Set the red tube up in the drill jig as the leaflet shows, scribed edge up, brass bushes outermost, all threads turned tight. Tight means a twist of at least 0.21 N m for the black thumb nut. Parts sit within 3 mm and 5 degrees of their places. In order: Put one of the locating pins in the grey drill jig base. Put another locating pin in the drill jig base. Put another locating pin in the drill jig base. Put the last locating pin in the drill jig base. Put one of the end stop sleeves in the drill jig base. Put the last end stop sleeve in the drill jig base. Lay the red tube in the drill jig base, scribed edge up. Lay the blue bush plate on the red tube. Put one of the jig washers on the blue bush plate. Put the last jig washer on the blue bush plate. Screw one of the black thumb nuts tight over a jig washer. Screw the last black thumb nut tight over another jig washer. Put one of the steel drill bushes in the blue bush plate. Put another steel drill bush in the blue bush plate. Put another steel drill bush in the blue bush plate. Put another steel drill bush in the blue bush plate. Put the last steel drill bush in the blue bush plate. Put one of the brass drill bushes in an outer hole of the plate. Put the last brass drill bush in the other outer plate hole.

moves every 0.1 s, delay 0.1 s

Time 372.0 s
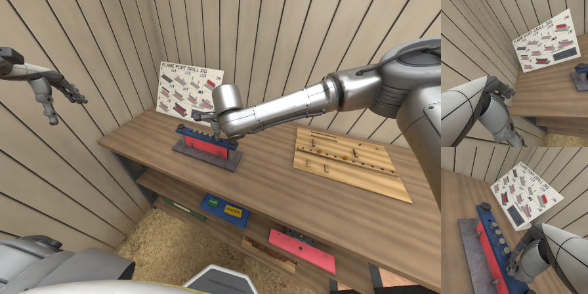C544 R496599371500600499482501598003t516535634i518561635m507548568r489546560e584524317 L386558353500600500511500401104t509510633i525388635m506387635r489387631e350563271

Rt500499500i500501500m500499500r500499500
Rm500499500r500499500
Rt500499500i500501500
Rt500499500
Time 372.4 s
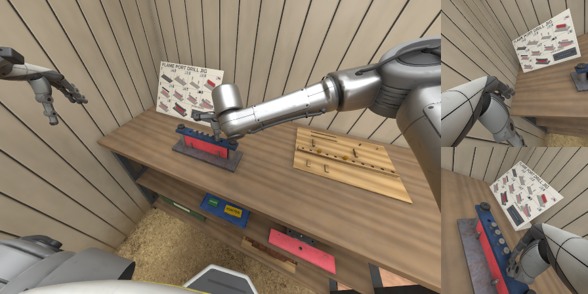C544 R496599371500600499483501599006t516533634i518563635m507547568r489545561e583524317 L386558353500600500511500401104t509510633i525388635m506387635r489387631e350563271

R501497498t500497500i500503500
R500495498t499493500i499510500m500500502r500499503
R500490499t499493500i499511500m500500505r500499506
R502486499r500498508
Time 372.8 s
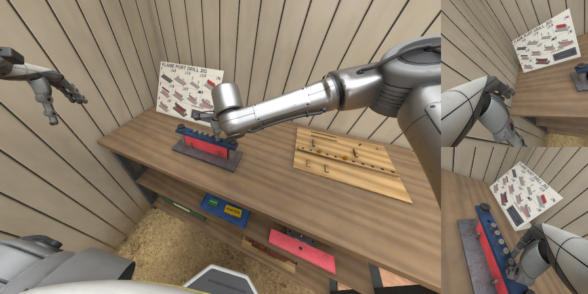C544 R496597371500600499483501599016t515527634i517571635m507547570r489544564e583523317 L386558353500600500511500401104t509510633i525388635m506387635r489387631e350563271

R508483499t500499500m499499508r500499506
R517483498500501501500m499500507r500500504
R532489498500502500500m500500502r500500502e524491489
R546496499500502500500m500500502r500500502e533495486
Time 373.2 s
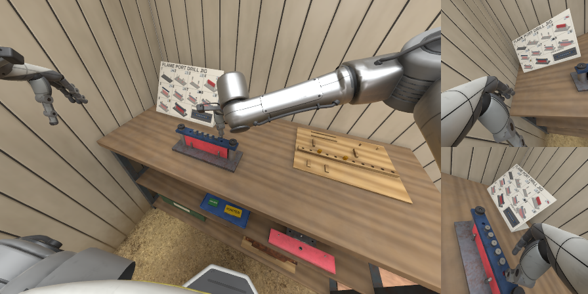C544 R503591370500600499485501599019t515526634i517575635m507547578r489544570e590519313 L386558353500600500511500401104t509510633i525388635m506387635r489387631e350563271

R553502499500502500500m500500502e539500484
R555505499500503500500e541504482
R555506499500503500500e538506481
R555506499500503500500e536505479
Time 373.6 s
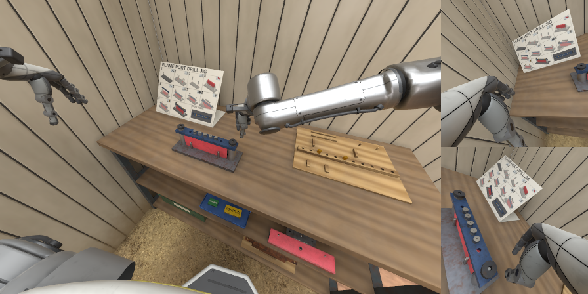C544 R526593371500600500488500599018t515526634i517575635m507547580r489544571e607520305 L386558353500600500511500401104t509510633i525388635m506387635r489387631e350564271

R554506499500504500500
R555506499500504499500
R555506499500504500500
R555506499500504500500e528504475
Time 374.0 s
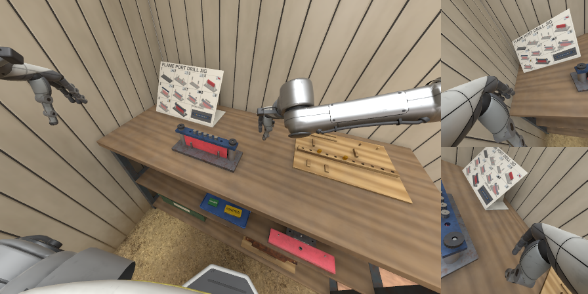C544 R549596371500600500494500600018t515526634i517575635m507547580r489544571e623523295 L386558353500600500511500401104t509510633i525388635m506387635r489387631e350564271

R555507498500504500500e526502474
R555506498500504499500
R555506499500504499500
R556506499500504500500
